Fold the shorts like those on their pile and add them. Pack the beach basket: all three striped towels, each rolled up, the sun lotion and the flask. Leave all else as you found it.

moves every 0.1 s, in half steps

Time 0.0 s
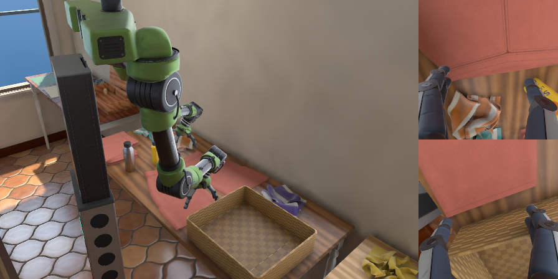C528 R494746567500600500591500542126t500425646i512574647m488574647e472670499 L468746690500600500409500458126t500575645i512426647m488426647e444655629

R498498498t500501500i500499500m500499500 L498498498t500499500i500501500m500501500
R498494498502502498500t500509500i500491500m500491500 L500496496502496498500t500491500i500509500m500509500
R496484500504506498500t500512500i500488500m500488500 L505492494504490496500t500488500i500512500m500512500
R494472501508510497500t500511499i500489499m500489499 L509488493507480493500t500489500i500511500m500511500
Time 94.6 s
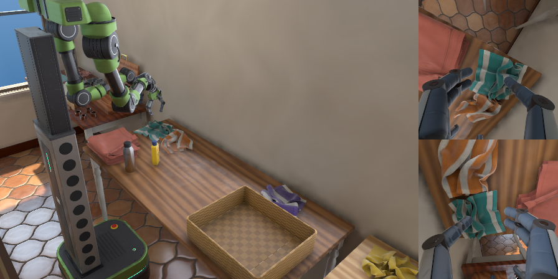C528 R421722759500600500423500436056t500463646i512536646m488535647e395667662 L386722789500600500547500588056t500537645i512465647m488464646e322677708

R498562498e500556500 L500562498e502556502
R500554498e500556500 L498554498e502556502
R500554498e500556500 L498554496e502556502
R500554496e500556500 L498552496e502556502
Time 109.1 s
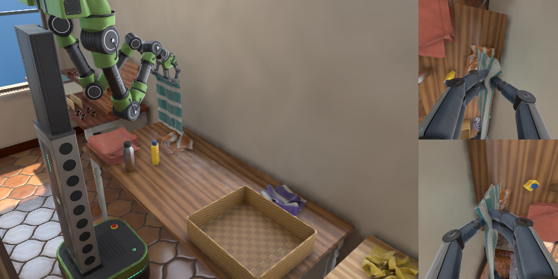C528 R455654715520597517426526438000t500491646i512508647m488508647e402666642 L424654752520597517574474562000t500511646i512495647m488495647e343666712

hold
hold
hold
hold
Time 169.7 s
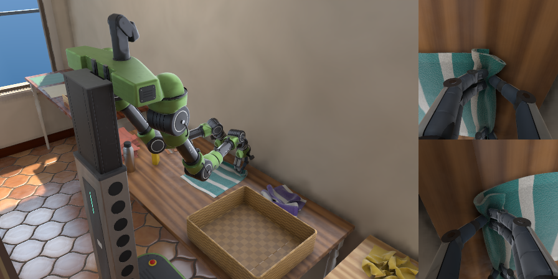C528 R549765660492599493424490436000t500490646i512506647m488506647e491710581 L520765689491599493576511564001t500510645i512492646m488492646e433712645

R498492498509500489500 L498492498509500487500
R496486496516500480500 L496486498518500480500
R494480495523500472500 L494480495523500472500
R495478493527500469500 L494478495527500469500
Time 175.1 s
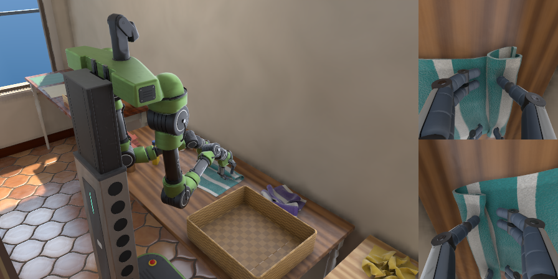C528 R531763645520597517426526438029t500476646i512522647m488522647e467723548 L502763674519597516574475562029t500524645i512478646m488477646e396723628

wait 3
L500500500
L498500500500498500500
hold
hold
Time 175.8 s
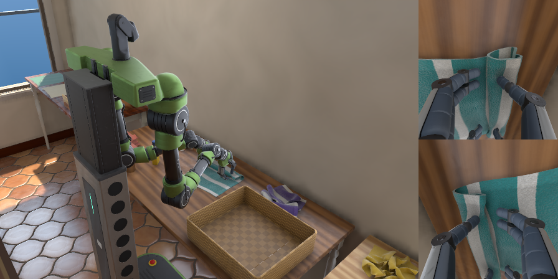C528 R531763645520597517426526438029t500476646i512522647m488522647e467723548 L502763674519597516574475562029t500524645i512478646m488477646e397723628

hold
R502500500505500494500 L500500500505500494500
R506502503509500489500 L504502502509500489500
R510506505516500482500 L506504505516500480500
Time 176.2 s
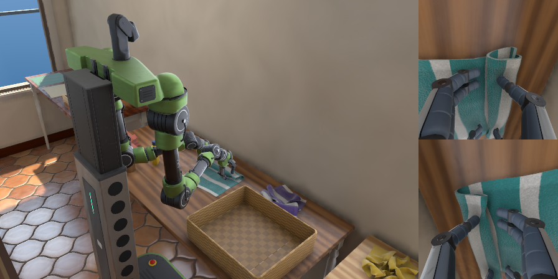C528 R532763646523595519427530439029t500476646i512522647m488522647e467723548 L503763674522596519573471562029t500524645i512478646m488477646e396723627

R511506509521500476500 L507506507521500476500
R513504511518500478500 L511504509518500478500
R515502514 L513504511514502485500
R517500514 L517500514
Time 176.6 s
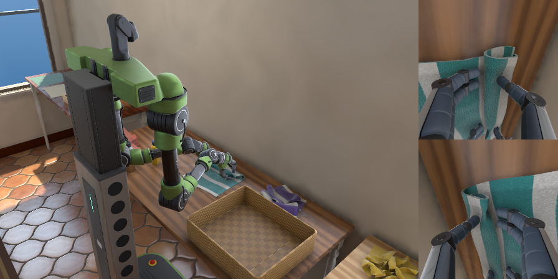C528 R534763648533590528431543442029t500476646i512522647m488522647e465723544 L505764676533590528569457558029t500524645i512478646m488477646e392723626

R518500516502500498500 L518500516
R517500514 L517500514
R513498509 L513498511
R508492505496500504500 L506492505495498506500
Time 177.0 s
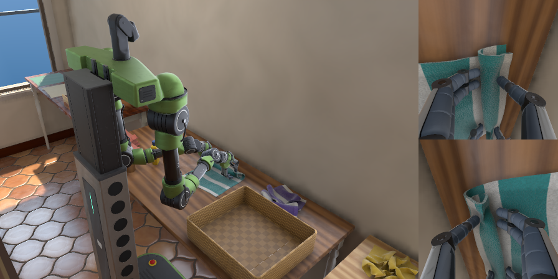C528 R537764650533590528431544442029t500476646i512522647m488522647e467723547 L508764678533590528569456558029t500524645i512478646m488477646e394723627

R502484500491500509500 L502484502491498511500
R500476500484500518500 L500476500484498518500
R500472500479500526500 L502472500479500524500
R507472507477500530500 L508474505475500530500
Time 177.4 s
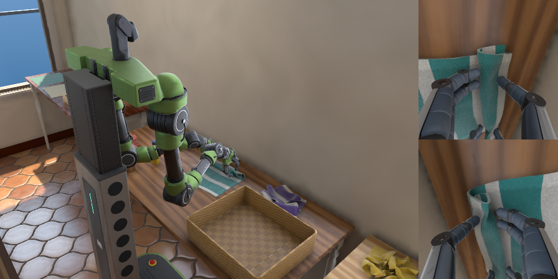C528 R537761650526594522428534440029t500476646i512522647m488522647e469722552 L508761679526594522572466561029t500524645i512478647m488477646e399723629

R513476511475500531500 L515476512473502531500
R520482520473500531500 L522480518473502531500
R528486523473500531500 L528484523473502531500
R528490525473500531500 L528490523475500531500
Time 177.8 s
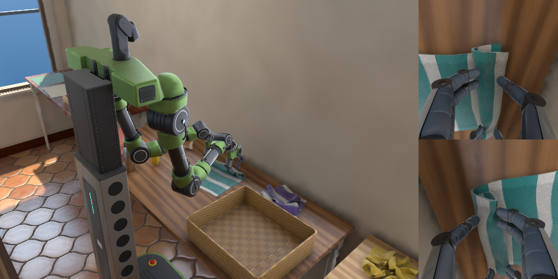C528 R540758653507600505423509436029t500476646i512522647m488522647e477719564 L511758681506600505576492564029t500524645i512478647m488477646e413721634

R526494523475500531500 L528494521475500531500
R524502519475500531500 L524504519475500531500
R520512516475500531500 L520512516473500531500
R517522512475500531500 L515522514475500531500
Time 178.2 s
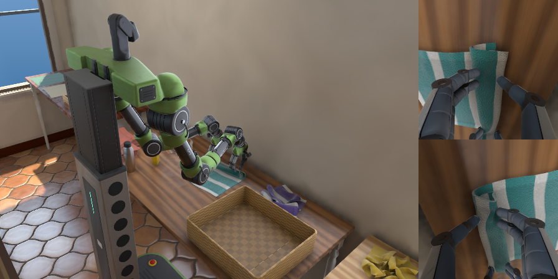C528 R544759656489599491424485437029t500476646i512522647m488522647e487713577 L515759684488599490576515564029t500524645i512478647m488477646e428715642

R511530509477500528500 L509528509477500528500
R506530505484500520500 L506532505484500520500
R500528500489500513500 L500530502489500513500
R498524498 L498524500
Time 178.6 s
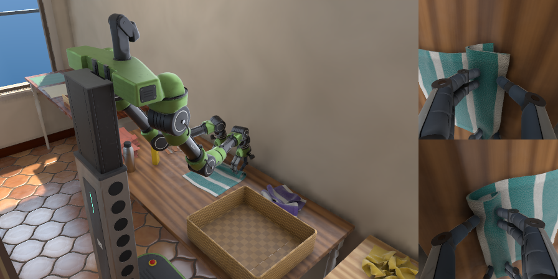C528 R545764657477595481427470439029t500476646i512522647m488522647e494707585 L516764685477595481573530561029t500524645i512478647m488477646e437709647

R498518498 L498516498
L498512498
Lt500501501
Rt500499500
hold
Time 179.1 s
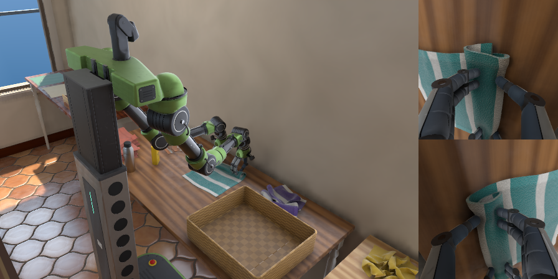C528 R545765657477595481427470439028t500478645i512522647m488522647e495706586 L516765685477595481573530561027t500521644i512478647m488477646e438709648

Lt500504502
hold
Rt500498501 Lt500505502
R498500498t500497501 L494504495t500506502
R498494498 L496498498
R500488500 L498492498t500506502
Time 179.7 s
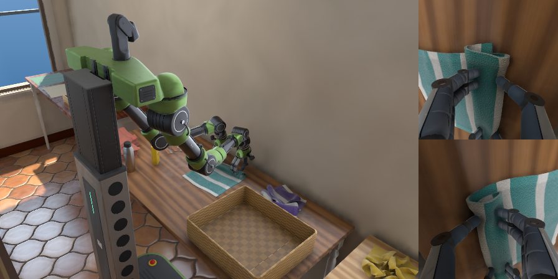C528 R545765657477595481427470439028t500477645i512522647m488522647e495706586 L516765685477595481573530561028t500522645i512478647m488477646e438709648

R502482500 L502486502t500506502
R508480505502500500500 L509484507500500500500
R515484512502500496500t500501500 L516484516502500496500
R518492516504500496500 L518492516504500496500t500502500
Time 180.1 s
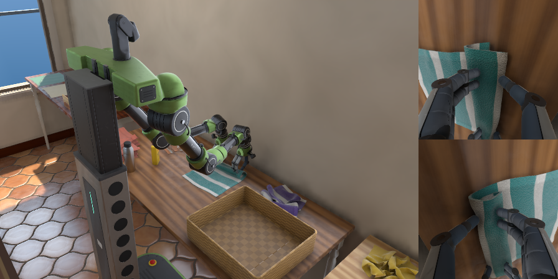C528 R547763658478596481426471439030t500476646i512522647m488522647e496706587 L518763687477596481573529561033t500528647i512478647m488477646e439708649

R515500514 L515502512504500496500t500498499
R507508507502500496500 L508510505t500496498
R502514500 L502514500
R498518498 L498516500
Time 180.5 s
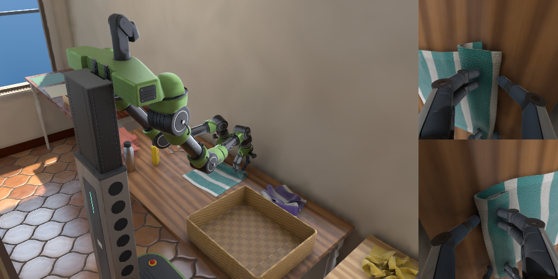C528 R548764659479596482426473439029t500476646i512522647m488522647e496705588 L520765688478596482573528562030t500524645i512478647m488477646e440707649

R496516498 L496516498t500499500
R496512500 L498510500500500498500
R498506500
L498504498
